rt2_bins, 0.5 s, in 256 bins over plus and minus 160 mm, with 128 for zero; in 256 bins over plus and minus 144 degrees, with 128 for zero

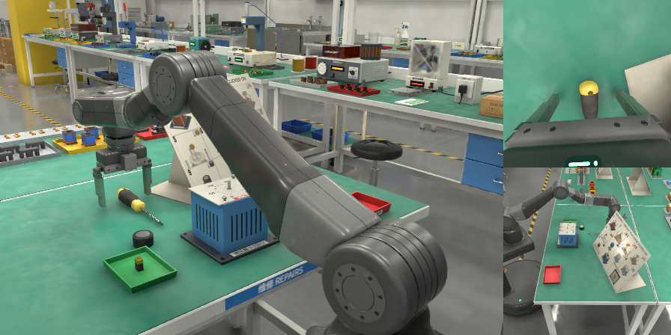R 668 -422 21, 0 0 -100, -56 -83 0, 110. Base. Camera 86 553 469, 25 -91 -32, -96 -26 1

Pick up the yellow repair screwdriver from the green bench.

0 85 147 175 128 128 142 1 128 128 128
